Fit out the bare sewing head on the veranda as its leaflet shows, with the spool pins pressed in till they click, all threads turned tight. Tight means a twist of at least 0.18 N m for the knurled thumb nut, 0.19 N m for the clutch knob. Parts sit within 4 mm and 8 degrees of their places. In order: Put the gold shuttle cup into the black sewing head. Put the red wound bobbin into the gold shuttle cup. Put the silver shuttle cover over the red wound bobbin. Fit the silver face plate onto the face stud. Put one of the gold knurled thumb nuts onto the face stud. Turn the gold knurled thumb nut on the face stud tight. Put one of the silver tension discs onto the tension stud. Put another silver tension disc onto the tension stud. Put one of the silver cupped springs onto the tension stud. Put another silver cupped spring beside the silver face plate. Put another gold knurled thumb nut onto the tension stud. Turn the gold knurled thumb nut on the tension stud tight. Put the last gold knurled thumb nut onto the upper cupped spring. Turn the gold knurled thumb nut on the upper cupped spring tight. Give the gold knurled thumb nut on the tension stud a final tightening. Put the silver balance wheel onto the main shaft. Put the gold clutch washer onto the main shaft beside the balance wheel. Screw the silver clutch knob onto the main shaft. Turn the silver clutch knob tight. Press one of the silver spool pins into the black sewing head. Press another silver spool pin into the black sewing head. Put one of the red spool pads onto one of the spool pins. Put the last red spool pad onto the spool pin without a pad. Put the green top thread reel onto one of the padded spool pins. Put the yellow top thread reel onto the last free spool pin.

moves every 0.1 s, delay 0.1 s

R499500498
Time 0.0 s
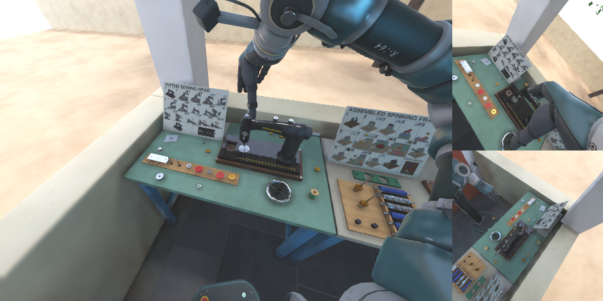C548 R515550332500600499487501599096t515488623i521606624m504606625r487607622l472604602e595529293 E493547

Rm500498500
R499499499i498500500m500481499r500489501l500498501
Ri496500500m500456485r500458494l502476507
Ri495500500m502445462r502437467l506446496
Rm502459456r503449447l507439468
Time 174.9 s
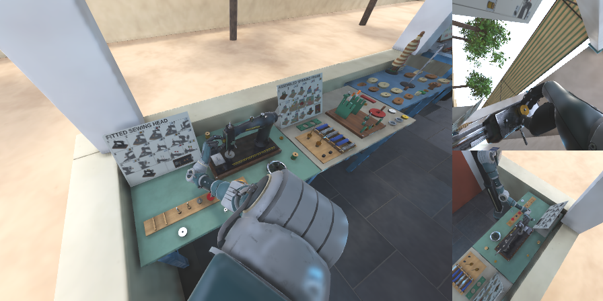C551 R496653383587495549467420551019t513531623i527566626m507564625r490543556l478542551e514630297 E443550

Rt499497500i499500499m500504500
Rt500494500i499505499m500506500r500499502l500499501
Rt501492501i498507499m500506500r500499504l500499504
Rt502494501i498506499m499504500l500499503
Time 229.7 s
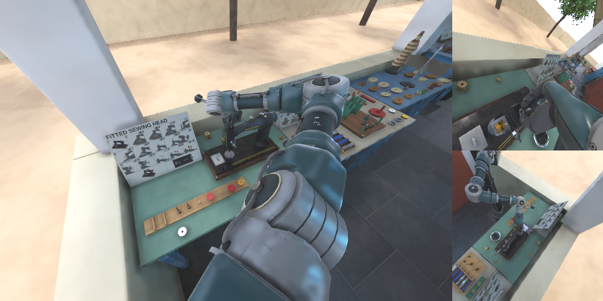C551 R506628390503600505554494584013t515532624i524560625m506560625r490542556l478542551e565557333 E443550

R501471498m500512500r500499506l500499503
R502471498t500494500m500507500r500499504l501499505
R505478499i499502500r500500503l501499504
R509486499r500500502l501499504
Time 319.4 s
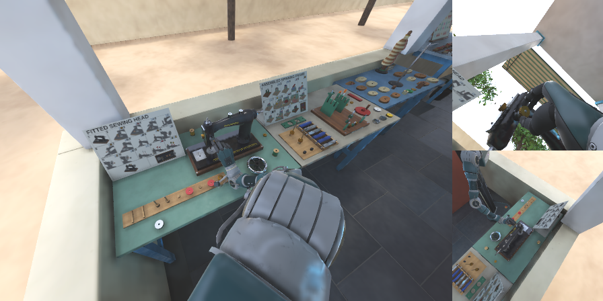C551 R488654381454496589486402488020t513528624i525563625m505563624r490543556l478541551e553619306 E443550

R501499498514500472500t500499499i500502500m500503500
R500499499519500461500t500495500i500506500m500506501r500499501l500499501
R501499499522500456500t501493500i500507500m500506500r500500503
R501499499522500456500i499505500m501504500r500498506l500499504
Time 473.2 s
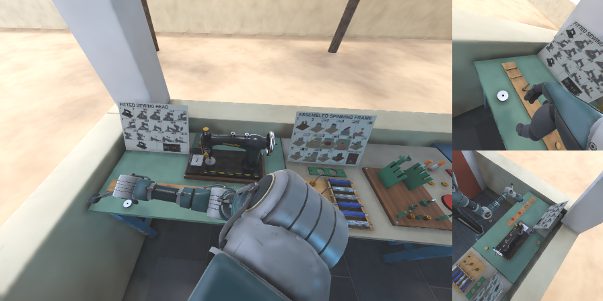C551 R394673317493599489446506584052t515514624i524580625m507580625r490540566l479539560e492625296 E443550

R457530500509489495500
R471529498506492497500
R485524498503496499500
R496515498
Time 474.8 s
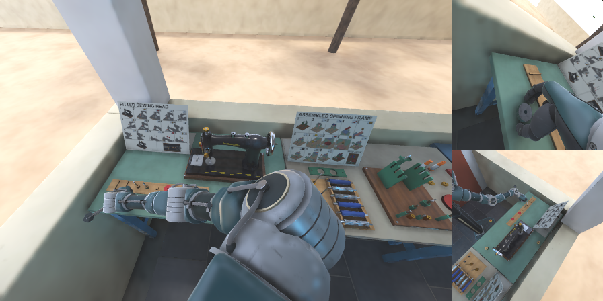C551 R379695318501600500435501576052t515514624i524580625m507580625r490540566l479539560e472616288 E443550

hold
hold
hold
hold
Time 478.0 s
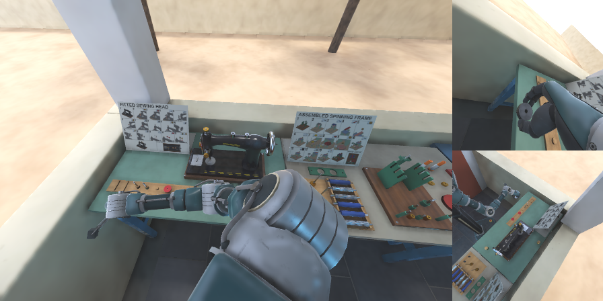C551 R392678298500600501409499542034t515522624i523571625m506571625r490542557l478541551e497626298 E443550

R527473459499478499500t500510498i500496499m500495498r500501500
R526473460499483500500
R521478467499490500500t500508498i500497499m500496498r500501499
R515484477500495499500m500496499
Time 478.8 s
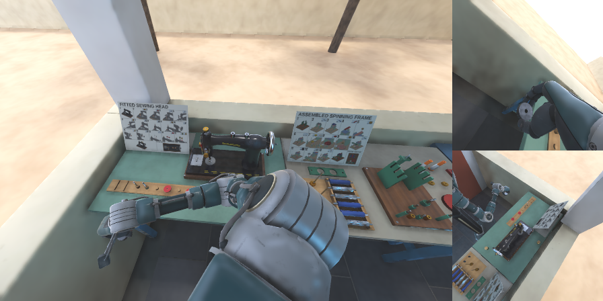C551 R407663276501600501400501507033t515523624i524570625m506571625r490543556l478542551e508625304 E443550

Rm500491498
Rt501514497m500492498
Rt501512498i499494499m500493498 B499498496
Rt501509498i499496499m500494498 B496492485
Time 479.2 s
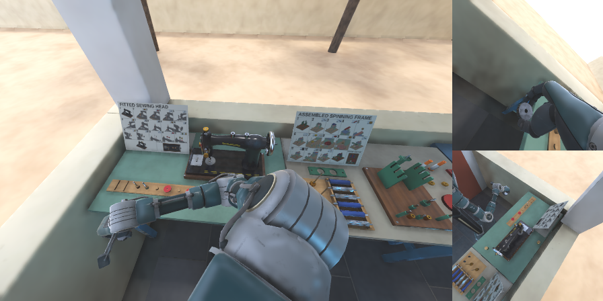C551 R407663276501600500400501507033t515523624i524570625m507571625r490543556l478542551e508625304 E443550

Rt501507499i499497500m500495499 B491483471
Rt501506499i500498500m500496499 B486473456
Rt500505499r500499501l501500501 B481466444
Rt500504499i500498499m500497499r500499502l501499502 B478461434
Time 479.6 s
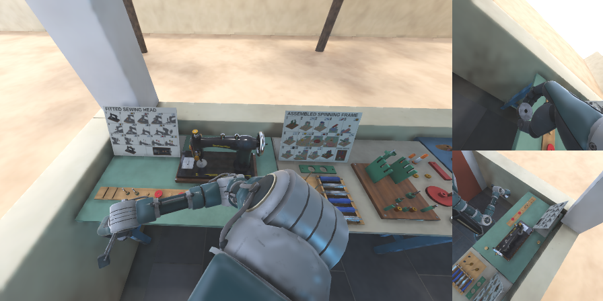C551 R408663276501600501400501507034t515522624i524571626m507571625r490543556l478542551e514625306 E443550

Rt500503499r500499503l501499503 B475457428
Ri500499499r500499503 B474455424
Rt500508499i499497500m500496499 B473455423
Rt501513498i499495499m499494498r500500499 B474457426
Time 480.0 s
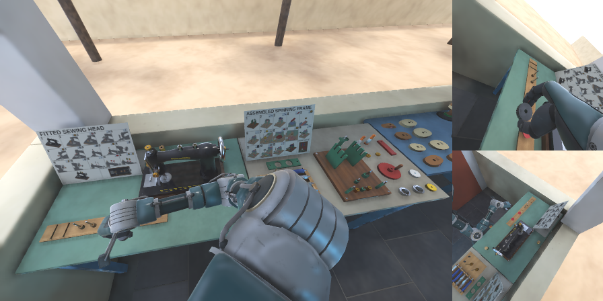C551 R408663276501600500400501507035t515521624i524571625m507571625r490542559l479540554e509625304 E443550

Rt501518496i499493498m499492497r500501498l500501498 B477460432
Rt501516496i499493498r500501497 B480465440
Rt500514497i499494499m500492498 B484471450
Rt500513497m500493498r500501498l500500499 B488479463
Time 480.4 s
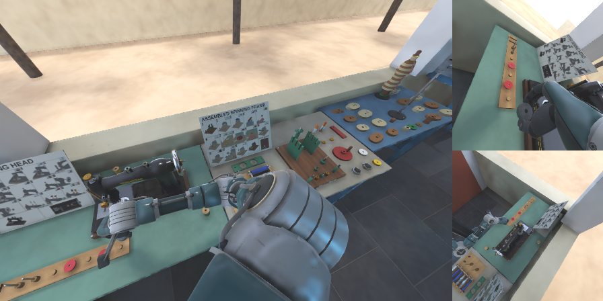C551 R407662275500600500400500507032t516523624i524570625m506571625r490542558l478541552e510625304 E443550

Rt500512498 B493487478
Rt500511498i500494499
Rt500510498i500495499m500493498
Rt500509498i500496499m500494498
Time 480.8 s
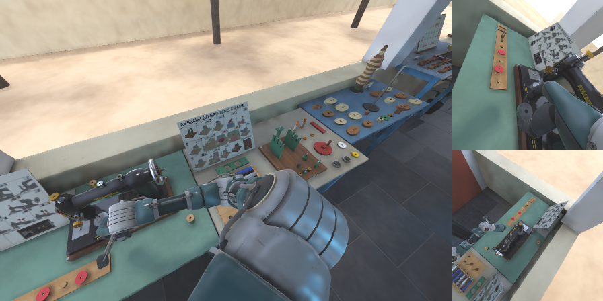C551 R406663275500600500400500507033t515522624i524570625m506570625r490543556l478541551e507625303 E443550

Rt500508499i499497500m500495499
Rt500507499
Rm500496499
Rt500506499i500498499r500499501
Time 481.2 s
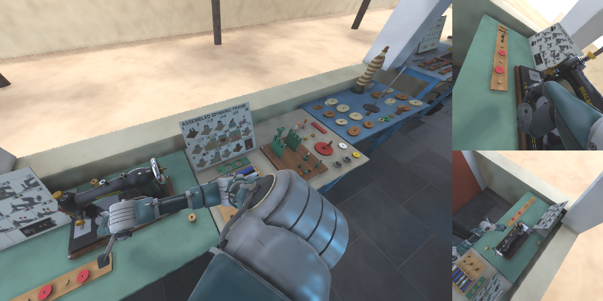C551 R407663276501600500400501507034t515522624i523570626m506570625r490543556l478541551e508625304 E443550

Rt500505499i500499499m500497499l501500501
Rt500504499r500499503l501499502
Rt500505499l501499503
Rt500509499i500497500m500496499l500500502
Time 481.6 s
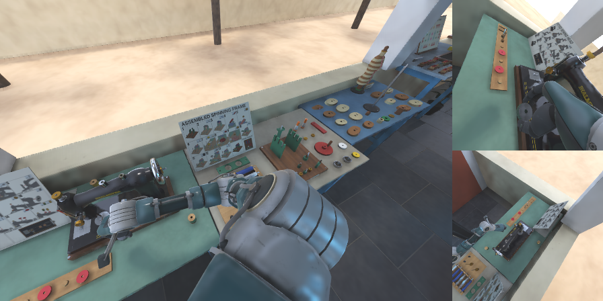C551 R407663276501600500400501507034t515521624i524571625m506571625r490542558l479541553e508625304 E443550

Rr500500499l500501500 E510500
Rl500501499 E532499
Rm500495498l500500498 E565498
E598498
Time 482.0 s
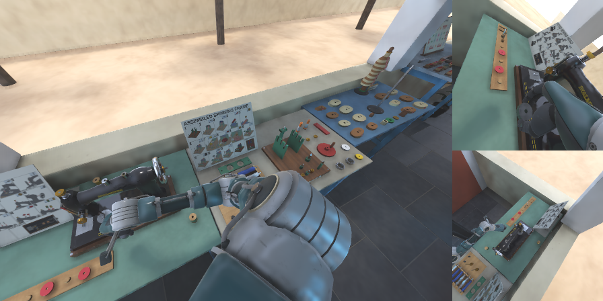C551 R409663279501600500401501511034t515522625i524571626m506571626r490542559l478541553e511625304 E445550

E627497
E645497
E653497
E648497
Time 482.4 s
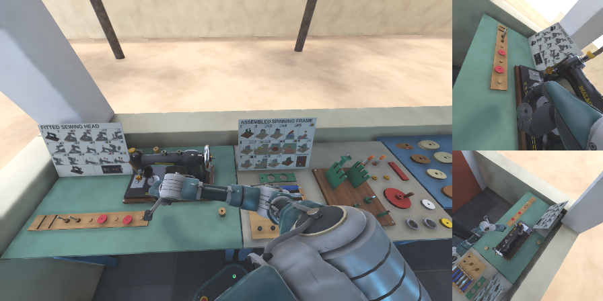C550 R451663320501600500421501561034t515522625i524571626m506571625r490542558l478541552e551626288 E477549

E632497
E605498
E570498
hold
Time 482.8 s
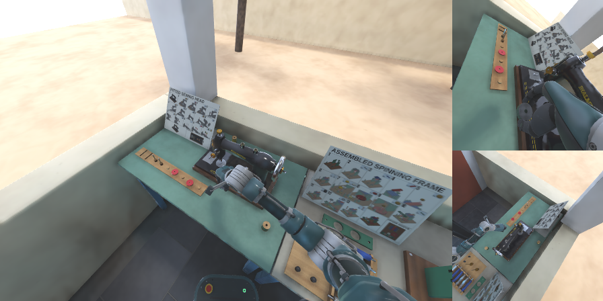C549 R503663333501600500460501592034t515522625i524571626m506571625r490542558l478541552e576626257 E505549

hold
hold
hold
hold
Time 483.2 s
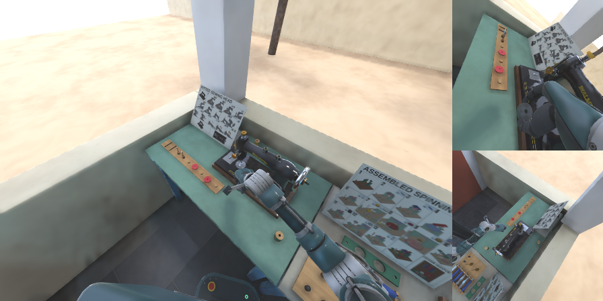C549 R517663332501600500472501596034t515522625i524571626m506571625r490542558l478541552e579626247 E513549

hold
R501498499
R509493496500502502500t501505499i499497499m501496499
R520487491500504506500t501504499i499498499m501497499r500500501l501500501
R530476483500508512500t500503500i499499500m500498500r500500502l501500502
R536467478499513518500t500505499l501499503
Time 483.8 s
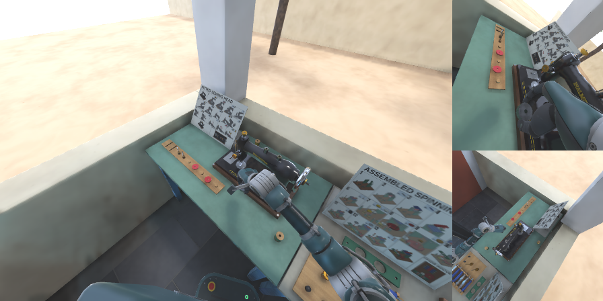C549 R522661331497600499475500597034t515521625i524570625m507571625r490542558l478541552e583625244 E513549

R536463475499516522500t500509499i500497500m500496499l500500501
R532462475499517524500t500508498r500500499l500500499
R529463475499517525500t500506499i500497499
R528465476499517525500t500504499i499498499m500497499
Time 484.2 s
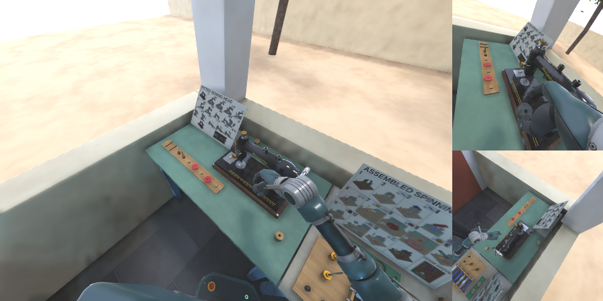C549 R535646322467595502497496600034t515522625i524571626m507571626r490542560l479540554e595621228 E513549

R528469477499517524500t500503499r500500501l500500501
R529472478499517524500t501505499
R531478480499517525500t501509499i500497500m500495499
R534484482499517525500t501514497i500495499m500493498r499500499l500500499
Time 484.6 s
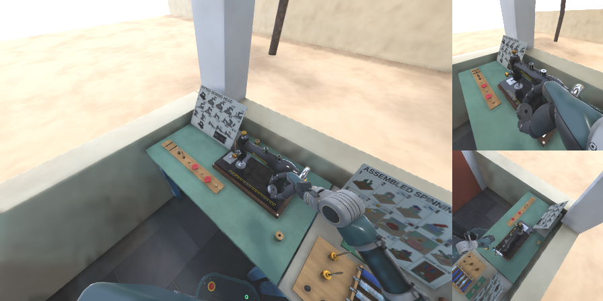C549 R547632313438577513523502597035t515521624i523570625m507571625r490542560l478540554e603614208 E513549

R537491485499517524500t501515497i500494499m500492498r499501497l500501498
R539497488500517524500t501513498m499493498
R541505492500517524500t501510498i499496499r500501498l500501498
R544512495500518524500t501508498m500494498r500501498
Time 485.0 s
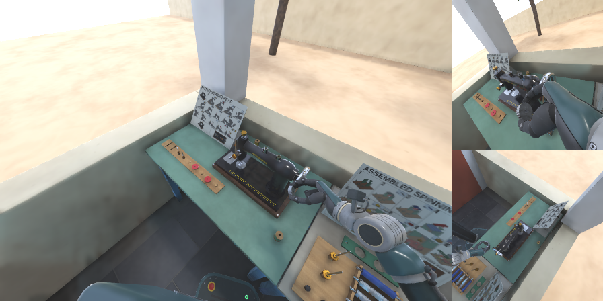C549 R562627308420552530543515589033t515523624i524570625m507571625r490543558l478541552e603608190 E513549

R547520498499518524500t501506499i499497500m500495499r500500499
R548526502500517524500t500506499i500498500m500496499r500500501l501500501
R543529507500516524500t500508499i500497500
R535527512500516522500
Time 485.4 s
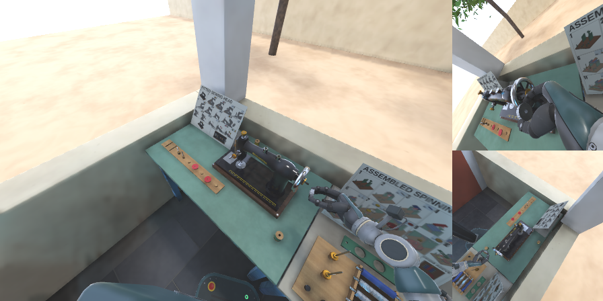C549 R585635308418520554557535574034t515522624i524570626m506571626r490543557l478542552e593614183 E513549

R519522517500513517500t501507499
R505515520500509512500t501506499i500498499r500499500
R493508520500505507500t501504500m500497499r500499501l500499501
R488504518499503504500i500499500r500499502l500499502
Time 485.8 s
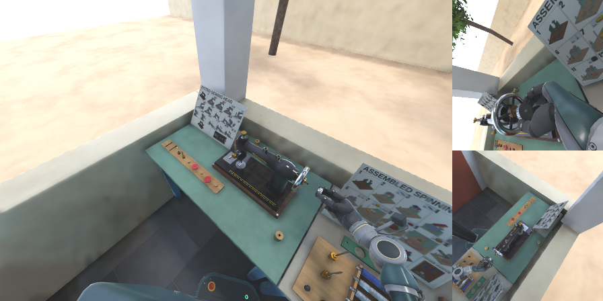C549 R592643316425501566558549565034t515522624i524570625m506571626r490542558l479542552e588622190 E513549

R490501510t500505499
R496499503t500506499i499498500
Rt500504499
Ri499498499r500500501l501499501
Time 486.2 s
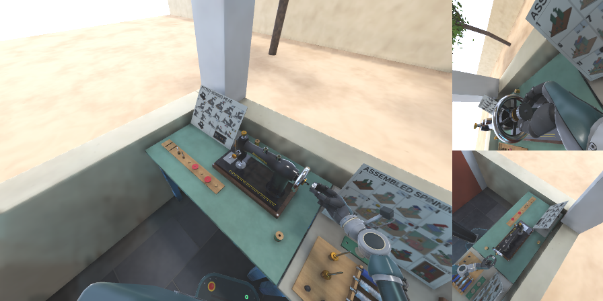C549 R589644320426500568558551563034t515522625i524571626m506571625r490542560l478541554e588622192 E513549

R498499500i500499499m500497499
R496500502502502501500t501505499i500498499r500499501
R495500504502503502500t501509499i500497500m500495499
R494500504t501513498i500494500m500493498r500501498l500501498
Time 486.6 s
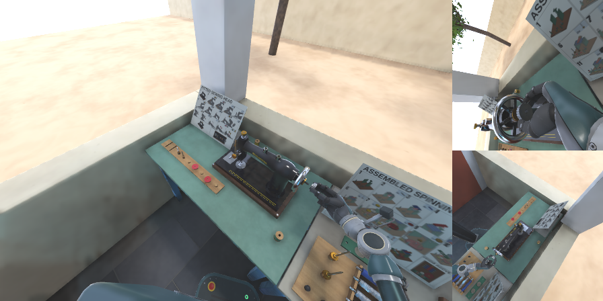C549 R588644320428498569559551563034t515522624i523571625m506571625r490541561l479540555e586623192 E513549

R494499504t501514497i499494499r500501497
R494500504501500500500t501511498l500501498
R494499504t500508498i499496499m500494498r500501497l500501498
R493499504t500505499i500497499m500495498
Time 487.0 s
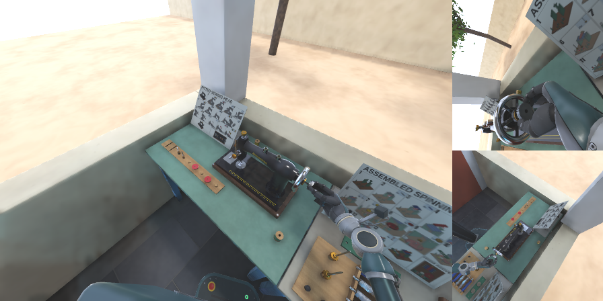C549 R587644322428497569559550563033t515523624i523570625m506571625r490542558l478541553e586624194 E513549

R493499504499500501500t500504499i500498500m500496499r499500500l501500500
R495499503494500505500i500499500r500499502
R497499501488500511500t501508499i500497500
R498499500480500518500t501510499i499497499m500495499r500501500e525483505
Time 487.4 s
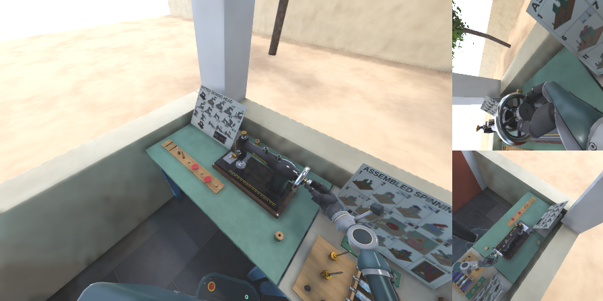C549 R585644324428497570557554561034t515521624i524570626m506571625r490542558l479541552e588623194 E513549

R498499500474500524500i499496499r500501498l500501499
R498499500469500528500t502507499i499497499
R498500500466500531500t502506499i500498500m500496499r500500499
R498500500465500532500t502505499r500500501l500499501
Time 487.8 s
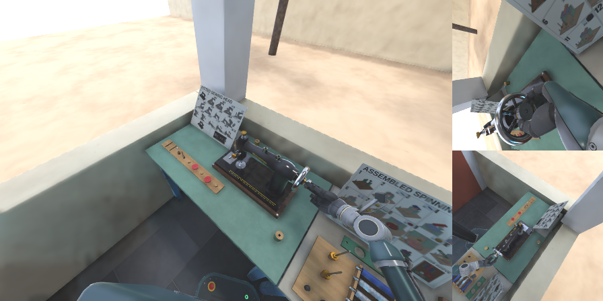C549 R585644324429498570535586537033t514522624i524570625m506571625r490543557l479542552e599616198 E513549

R498499500465500532500t501505499i500499500m500497499r500499502
R498499500466499533500t501505499r500499502l500499502
R499499500466499533500r500499502l501499502
R499499500465499533500t502507499i499498499
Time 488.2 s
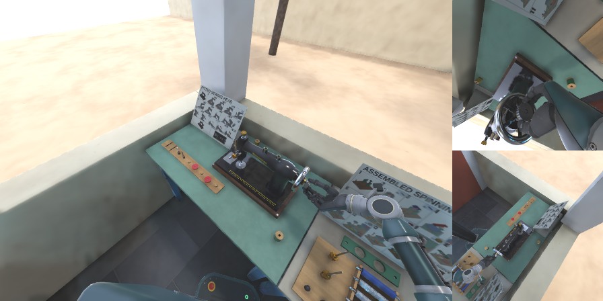C549 R585644324429501571490599489034t514521624i524570626m506570625r490542559l478541553e607610211 E513549

R499498499465500532500t503509499m500497499
R498498499466500532500t503510499i499497500m500496499r500501499l500501499
R498499499466500533500t503511498i499496499m500495498r500501498l500501498
R498499500466499533500t503510498r500501497
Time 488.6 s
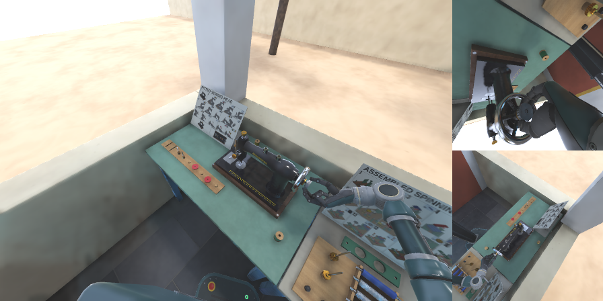C549 R585644323428504570451568446034t514522624i523571625m506570625r490542560l479540554e607610226 E513549

R498499500467499532500t502508499i500497499m500496499l500501498
R498498499476500523500t502507499
R498499499489500511500t502509499i500496500m500495499
hold
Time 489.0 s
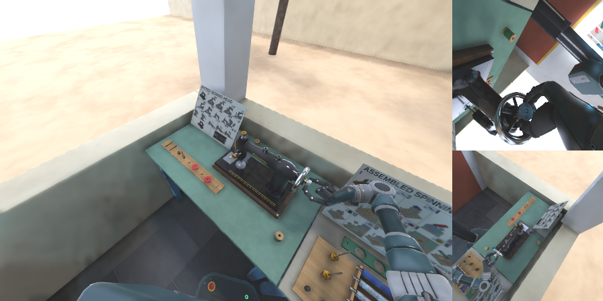C549 R584644323426504567433511426033t515522624i524571625m506571625r490542557l478542551e602611240 E513549

Rt502508499r499501499
R498499499t501506499i499497499m500496499r499500500
Rt501504499i499498499m500497499r500500501l500499501
Rt501503499i499499499m500498499r500499502l501499502
R498499499i500499500r500499503l501499503
